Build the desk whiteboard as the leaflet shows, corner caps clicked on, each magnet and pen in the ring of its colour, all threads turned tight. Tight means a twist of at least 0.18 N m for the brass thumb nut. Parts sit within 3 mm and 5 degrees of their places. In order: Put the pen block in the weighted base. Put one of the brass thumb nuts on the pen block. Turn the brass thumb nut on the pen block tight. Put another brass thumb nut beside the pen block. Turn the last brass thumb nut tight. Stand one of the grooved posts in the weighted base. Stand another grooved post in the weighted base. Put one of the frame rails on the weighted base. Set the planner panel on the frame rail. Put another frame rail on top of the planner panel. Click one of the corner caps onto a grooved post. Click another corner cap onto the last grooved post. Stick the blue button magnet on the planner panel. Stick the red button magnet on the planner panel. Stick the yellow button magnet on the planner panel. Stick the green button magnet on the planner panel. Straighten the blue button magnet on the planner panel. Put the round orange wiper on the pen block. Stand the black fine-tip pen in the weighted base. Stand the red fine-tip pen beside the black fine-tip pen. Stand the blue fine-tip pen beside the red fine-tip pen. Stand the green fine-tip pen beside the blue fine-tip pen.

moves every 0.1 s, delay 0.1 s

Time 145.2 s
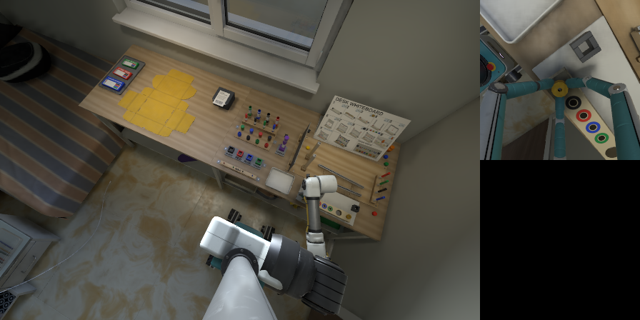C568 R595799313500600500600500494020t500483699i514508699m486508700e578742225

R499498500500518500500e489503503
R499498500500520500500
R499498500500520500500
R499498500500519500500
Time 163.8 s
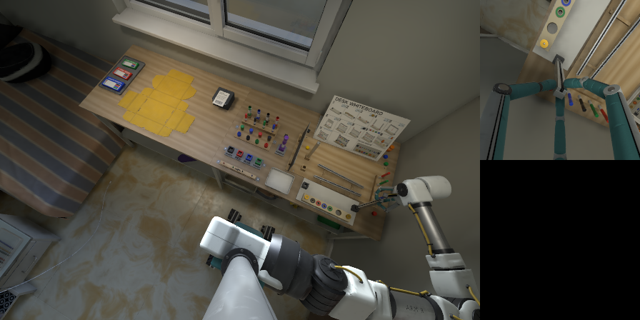C568 R663746298502600503546497589014t500487700i512506701m489507701e641662206

hold
hold
hold
R498500499
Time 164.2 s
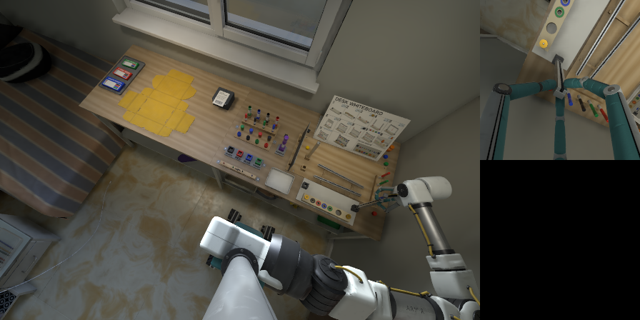C568 R663746298501600503546496589014t500487700i512506701m489507701e641662206

R499502500
R499503500
R499503500
R498503499
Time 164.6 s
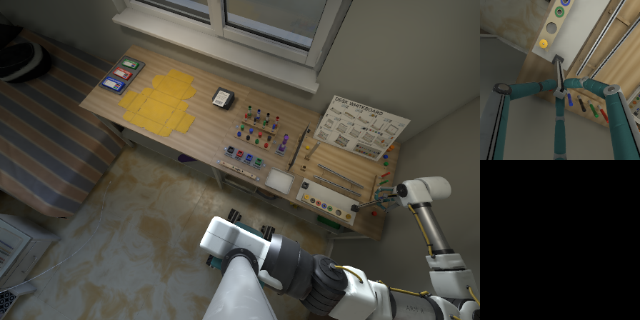C568 R663747298501600503546496589014t500487700i512506701m489507701e641662206

R498503499
R498505499
R499507499
R499510499
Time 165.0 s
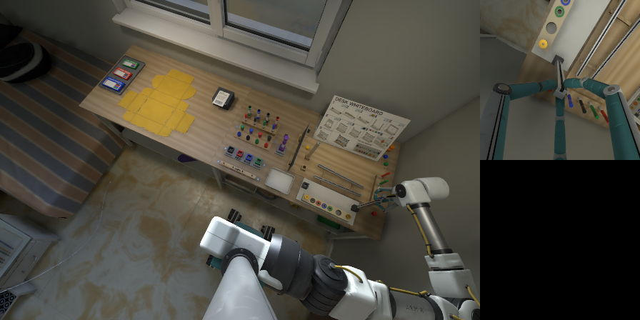C568 R663749298501600503546496589014t500487700i512506701m489507701e641663207

R499512499
R498512500
R498511500
R498508500
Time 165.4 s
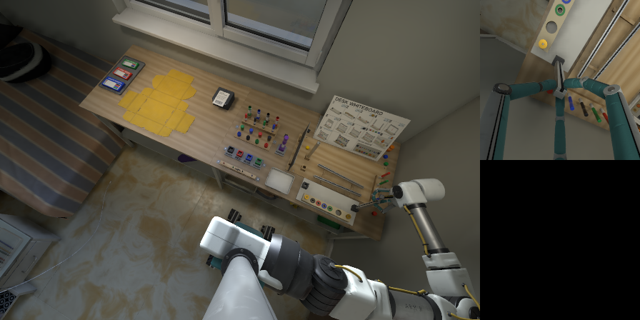C568 R663754298501600503546496589014t500487700i512506701m489507701e641664207

R499505499
R499502500
hold
R498499500
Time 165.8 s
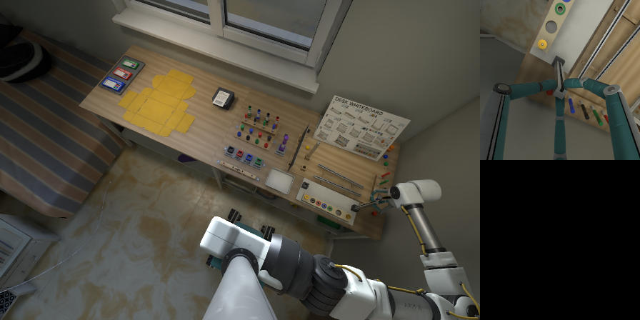C568 R663756298501600503546496589014t500487700i512506701m489507701e641665207

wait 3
Rt500499500i496498499m503498499
Rt500499500i499499500m501499500
Ri500501500m500501500
R499496500i500501500m500501500
R499488500t500499500i501501500m499501500
R498479500t500498500i502501500m499501500
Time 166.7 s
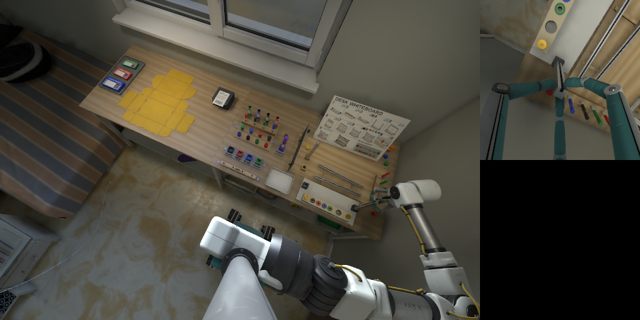C568 R663756298501600503546496589018t500486700i514507702m487508702e641665207

R497474502t500495500i505503499m495503499
R494475505t500490499i508505498m492505498
R487479517
R479481530t500495500i503502499
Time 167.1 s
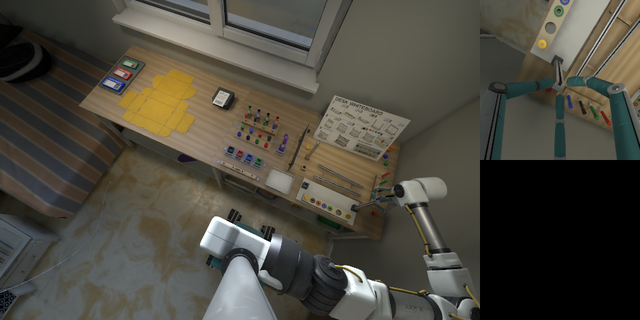C568 R663749299501600504546496589028t500480700i518510701m482510701e641663207

R469482546499500500500
R462481557499499500500m500500499e502526553
R457483563t500501500
R456484566499499500500
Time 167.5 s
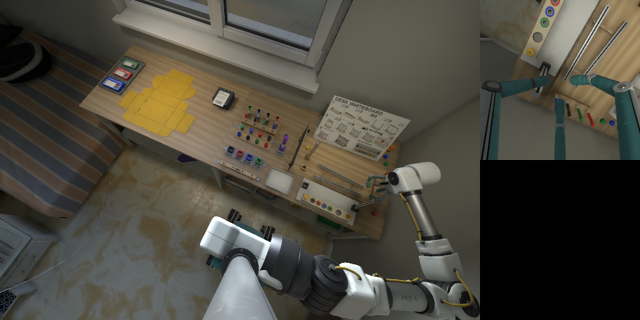C568 R652742315501600503545497589037t500475700i522512700m478513699e642672224

R455485566499499500500
R454486566499499500500
R453488565499499500500
R452491564
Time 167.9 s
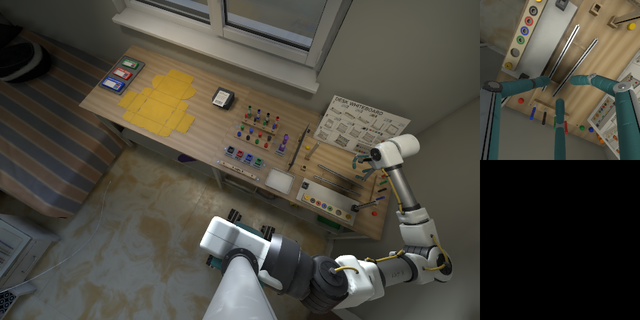C568 R638738337501600501544499590037t500476700i522512700m478513699e638679249

R451500563500499500500e476508566
R450509561500499500500
R450518560
R452523557500499500500
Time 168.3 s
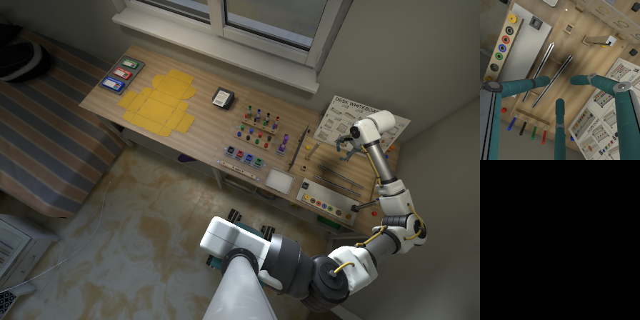C569 R622739359500600500543500590037t500476700i522512700m478513699e629682271

R458526550
R466527539
R478526525
R488525513
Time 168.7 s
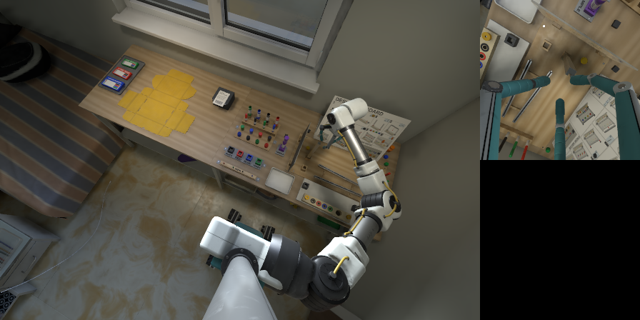C569 R609748375500600499543501590037t500476700i522512700m478513699e618686285

R495524504
R498523500
R498517499
R499511499
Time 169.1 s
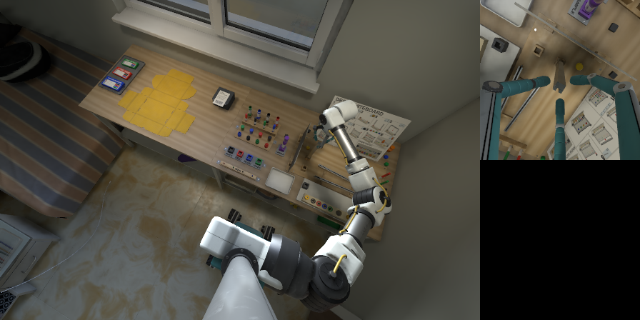C569 R607755377500600500543500590037t500476700i522512700m478513699e616689286

R499505499
R499503499
hold
hold
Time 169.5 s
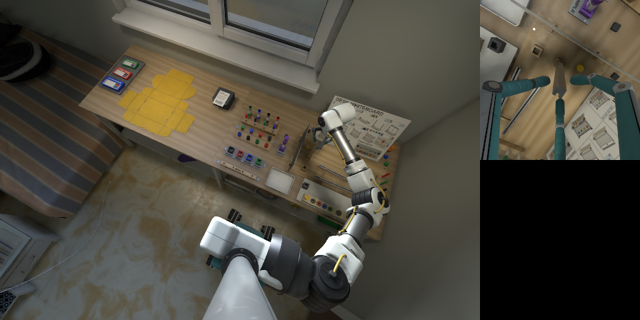C569 R607759377500600500543500591037t500476700i522512700m478513699e616690285

R498499500
hold
hold
Rt500511500i490494500m510494501
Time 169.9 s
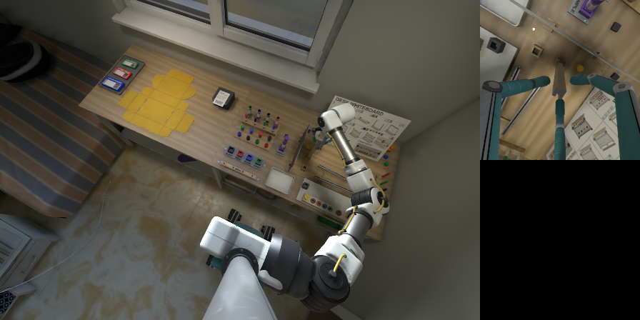C569 R607759377500600500543500591037t500476700i522512700m478513699e616690285

Ri489494500
Ri489494500m510494501
Ri493496500m507496500
Rt500503499i490495498m511494498
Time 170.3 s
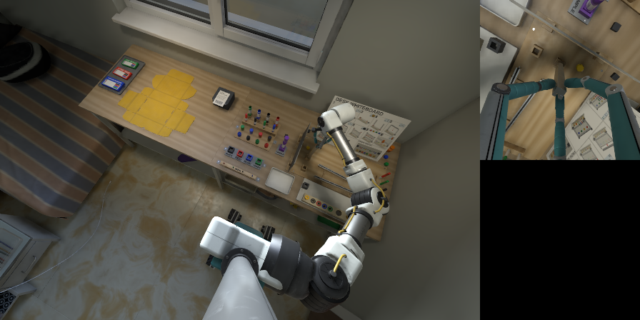C569 R607759377500600500543500590017t500485700i513507701m486507701e616690285

Rt500504499i486493496m515492496
Rt500506498i482492494m518492494
Rt500507498i480492493m520492493
Rt500509497i479494492m521494492
Rt500510497i479495492m522496492
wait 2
R499490499
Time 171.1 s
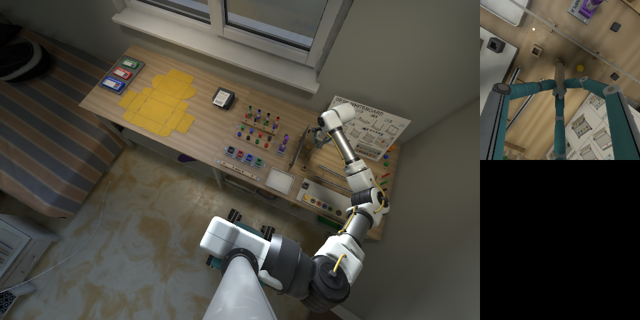C569 R607759377500600500543500590014t500487699i511506701m488507701e616690285

R499480499e505489501
R499470499
R498467498
R497469496
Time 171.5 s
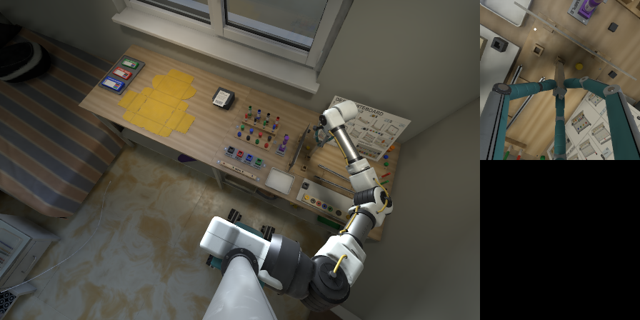C569 R607752377500600501543499591014t500487699i512506701m488507701e617687285

R496474490
R493478476
R491480462499501500500
R489483453e524500465
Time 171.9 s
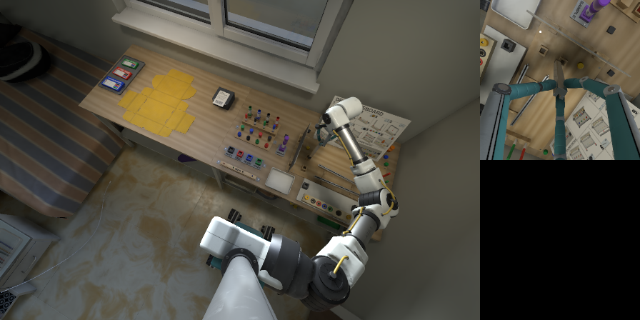C569 R606745372500600501543499590014t500487699i512506701m488507701e620685283

R488487450500502501500e527493463
R487490448e527491459
R486492444e525493457
R485494438499501500500
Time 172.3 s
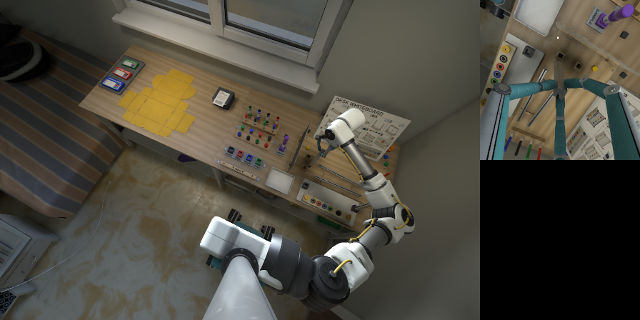C569 R602741356500600501544499590014t500487699i512506701m488507701e629684271

R485497436
R487500444
R489505457
R493511475
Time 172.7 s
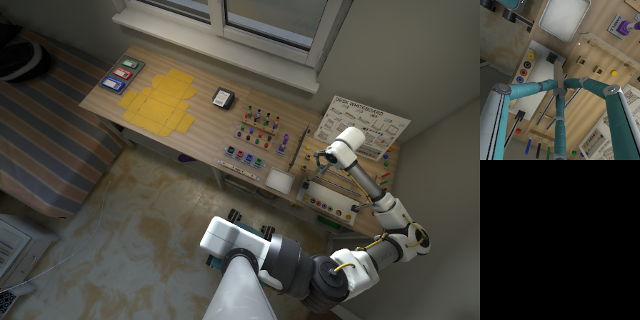C568 R597740335500600501545499589014t500487699i512506701m488507701e636684253

R496515488
R498514496
R498509500
R499505500
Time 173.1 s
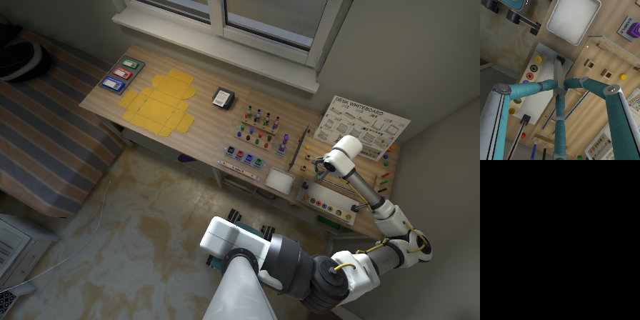C569 R596745331500600500545500589014t500487699i512506701m488507701e636685250

R498503500
hold
hold
hold
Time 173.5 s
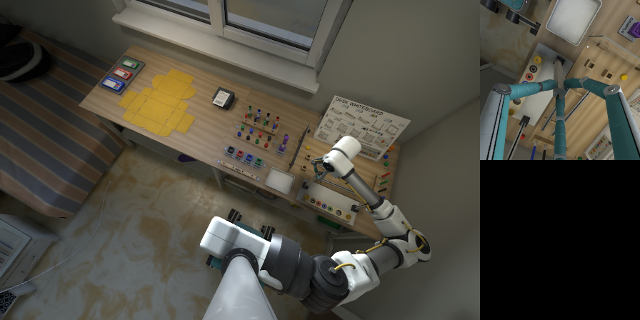C569 R596746332500600500545500589014t500487699i512506701m488507701e636686250

R498499499501501500500
R499499498502501499500
R499499498502502499500
R499498498502502499500
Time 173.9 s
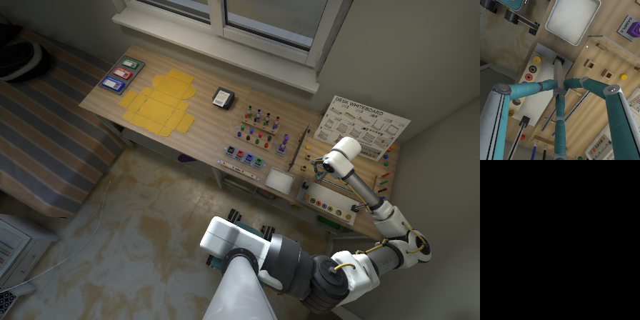C569 R596746331500600501546499589014t500487699i512506701m488507701e636686249

R499499498502502499500
R498499498502501499500
hold
R498498499501500499500
